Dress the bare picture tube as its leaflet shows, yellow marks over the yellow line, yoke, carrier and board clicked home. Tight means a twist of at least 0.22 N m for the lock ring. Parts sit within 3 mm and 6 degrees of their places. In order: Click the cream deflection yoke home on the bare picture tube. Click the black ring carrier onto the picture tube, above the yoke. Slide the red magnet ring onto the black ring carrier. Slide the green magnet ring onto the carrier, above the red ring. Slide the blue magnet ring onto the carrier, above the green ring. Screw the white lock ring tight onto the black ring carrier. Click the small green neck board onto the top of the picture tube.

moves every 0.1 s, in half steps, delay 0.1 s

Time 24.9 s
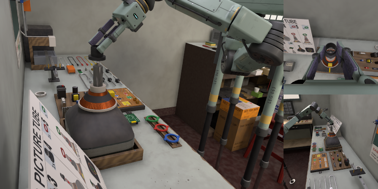C522 R470533411438571466451500587035e587520400

hold
hold
hold
R501510502
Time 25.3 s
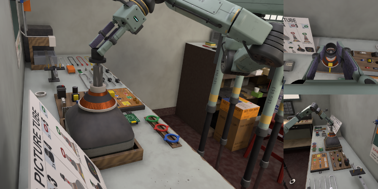C522 R470533410438571466451500587035e587521400

R501520502
R501526502
R500528500
R500538500
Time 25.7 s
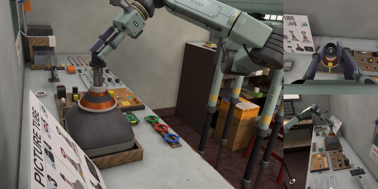C522 R470537411438571466451500587035e587522399

R500550500
R500550500
R500544500
R500534500500500497500
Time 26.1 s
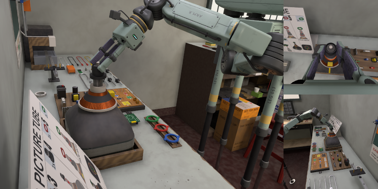C522 R470546411438571466451500587035e588526398

R499536498
R499536498
R499542498504500495500
R498550497
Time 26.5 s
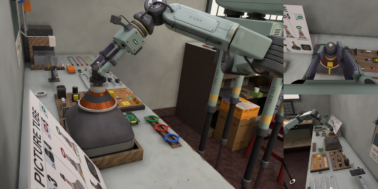C522 R470548411436569465451500587035e589528397

R497556495
hold
hold
R496520498
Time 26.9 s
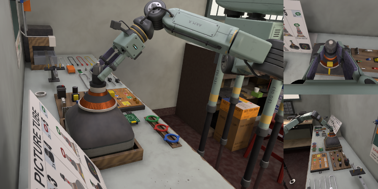C522 R470552411437570466451499587035e589530396

R498508497501500494500
R499500498
R499496498499500498500
R499494498
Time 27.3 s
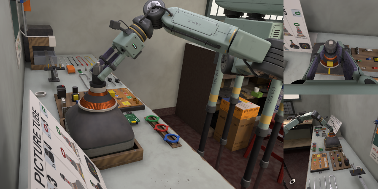C522 R470552411438571466451499587035e589529397

hold
hold
R499496498498500501514
hold
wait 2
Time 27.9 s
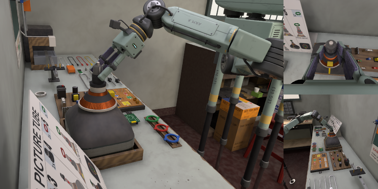C522 R470551411438571466451499587042e589529397

hold
hold
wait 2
R517496510500500500508
R535488519
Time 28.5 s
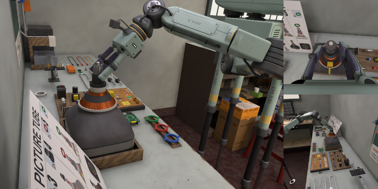C522 R470551411438571466451500587049e589529397

R550474526
R552462529
R542442525
R530422518
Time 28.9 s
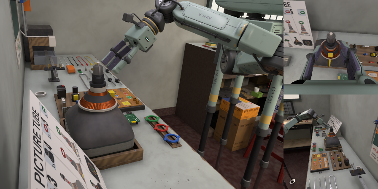C522 R481543417438570466451500587057e596525397

R521422512e499466513
R516430509e496472512
R509452506
R505468504
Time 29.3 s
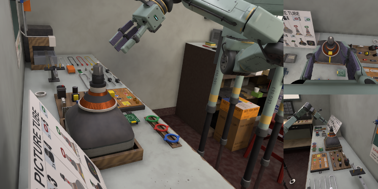C522 R485529419438571466451499587057e596519399

R502484503
hold
hold
hold
hold
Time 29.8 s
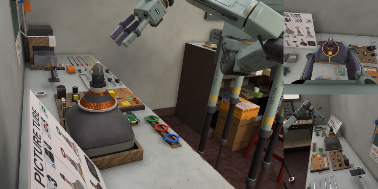C522 R485527419438571466451500587057e596518400

B500502501
B499507503
B498515506
B496523510
B495530513
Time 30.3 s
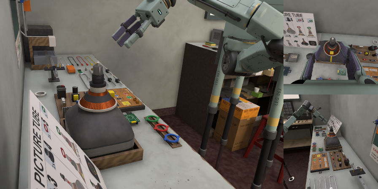C522 R489527415438571465450500587057e602518395

B494535516
B494539517
B494541518
B494541518
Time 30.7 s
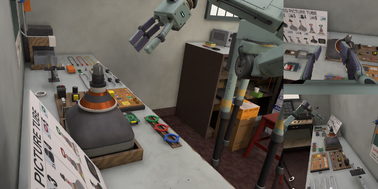C522 R503527400440571463447500585057e615518386

B494538516
R498500501 B494535515
B495530513
B496523510
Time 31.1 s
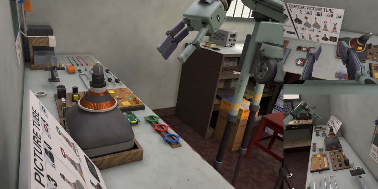C522 R523527381442571460443499582057e637518372

B498516507
hold
hold
hold
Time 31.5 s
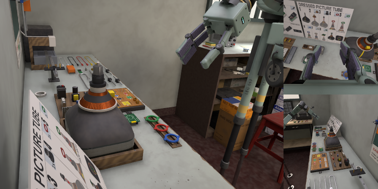C522 R530527374442570459441499581057e643518369

hold
hold
hold
hold
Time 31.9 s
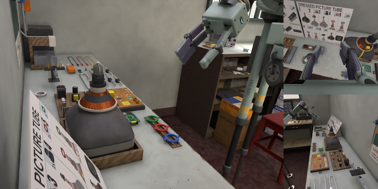C522 R529527375442571459441499581057e642518369

R499506523500506500512
R498516546500512500500
R496532568500518500500
R496546581500524500500
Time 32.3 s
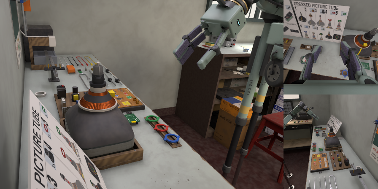C522 R529530383440570463447500585068e642519368

R495560587500526500500
R494570582502526499500
R495578579502528499500
R495582577502530499500
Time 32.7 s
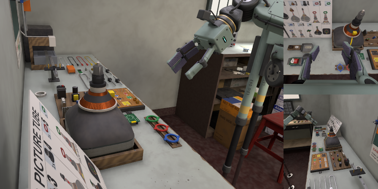C522 R527544400434571475464500593069e640526366

R497584573502528499500
R498588570500528497500
R497588566499528498500
R497588563500528500500
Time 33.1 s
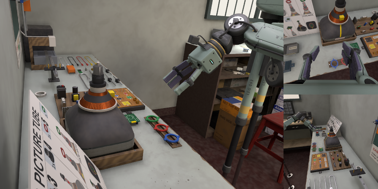C522 R527562414431571488483500599069e636535364

R497594563502528499500
R497592558502526499500
R498594557500528500500
R499592554500528500500
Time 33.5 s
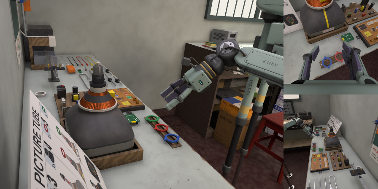C522 R526579425430571500500500600069e634544363

R499586547500526500500
R499574537502520499500
R500552524502514499500
R500534514500510500500
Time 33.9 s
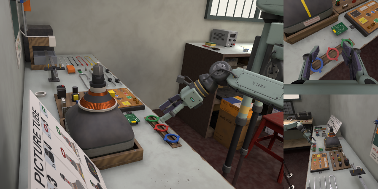C522 R526596434431572512516500599069e631556363

R500518507
hold
hold
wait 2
R500516500
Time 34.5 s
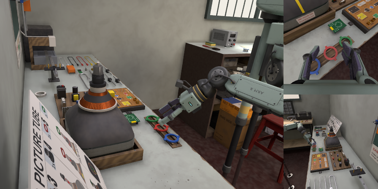C522 R526599436431571514520500598069e631559363

R500530500
R502536499502502499500
R502528499
R502516499
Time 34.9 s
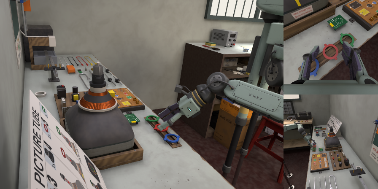C522 R526605436432572515521499598069e632563363

hold
hold
hold
R500502500500500500477
R500504500
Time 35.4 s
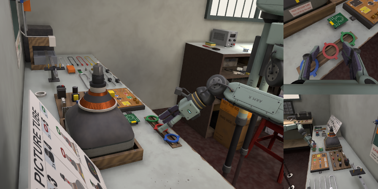C522 R526606436432572515520499598069e632564363

hold
hold
hold
hold
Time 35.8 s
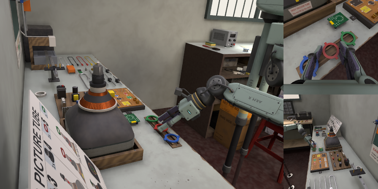C522 R526606436432572515520499598050e632564363

hold
hold
R498476501
R497448500
R493420497e489442498
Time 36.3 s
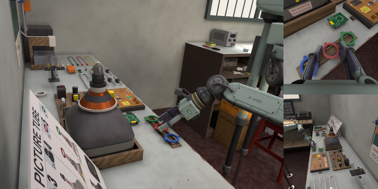C522 R526603436432572515521499598050e632561363

R488404494499498498500e485430496
R481390491
R477390492
R468386486
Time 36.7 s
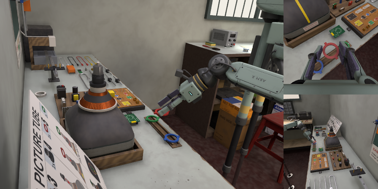C522 R523583434432572514520500598050e628547363

R464392484
R456396479501498502500
R452398477
R446402475
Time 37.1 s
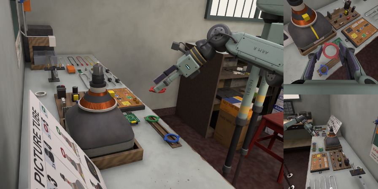C522 R516561431432572514519499598050e623536365

R439404472
R434414468498498501500
R427424466
R416436461
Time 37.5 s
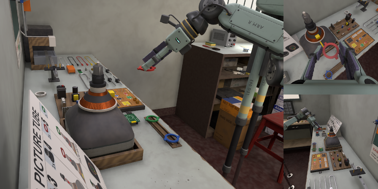C522 R503542425432572513519500598050e613527370

R409450456
R404472453
R401488452500498503500
R406504456
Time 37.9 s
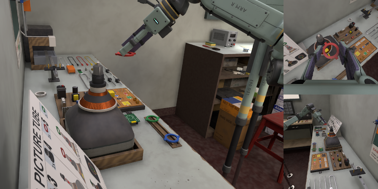C522 R484533416432573513519499598050e599525376

R420512463
R447520473
R474524487
R491520494
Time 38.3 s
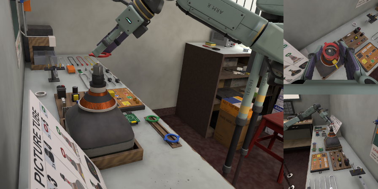C522 R470535409432572513518499598050e592527380

R499508498500498500500
R502502499
hold
hold
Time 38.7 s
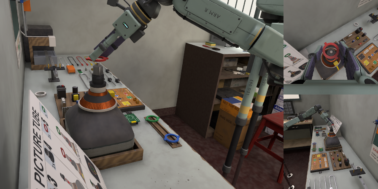C522 R469537409432572512517500599050e592527380

R503516500
R504530502498500501500
R503544500
R501546502
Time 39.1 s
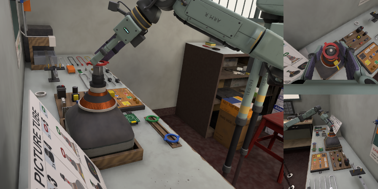C522 R470542409431572512517501599050e593530378

R500540500
R500530500
R500528500
R500532500
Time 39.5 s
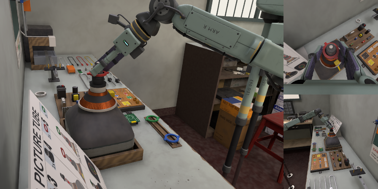C522 R470549409431572512517501599050e594533377

R500530500
R500526500
R500516500
hold
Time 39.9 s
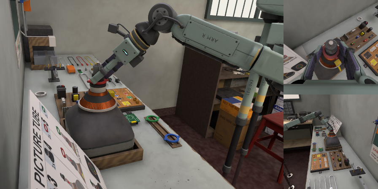C522 R470554409431572512517501599050e595535376

hold
R500502500500500500514
R500504500
hold
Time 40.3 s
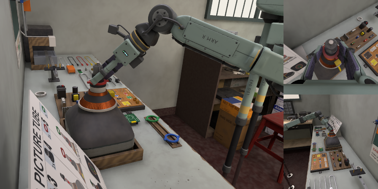C522 R470554409431571512517500599052e595536376

hold
hold
hold
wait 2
R522494497500500500505
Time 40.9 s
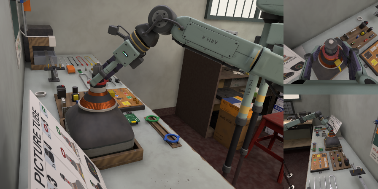C522 R470555409431571512517500599064e595536376

R544486493
R569480491
R581480497
R580492517
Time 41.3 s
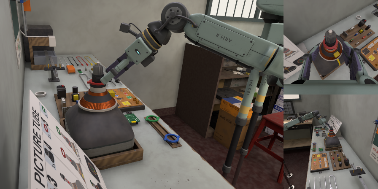C522 R480552408431571512517501599069e601535372

R570508544e542506483
R560530565502502499500e528512488
R555546576
R552560574
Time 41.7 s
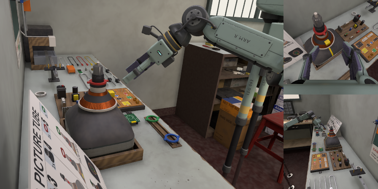C522 R495556420431571512517500598069e613536368

R549566573500502500500
R546570570
R546574570
R546578566502502499500
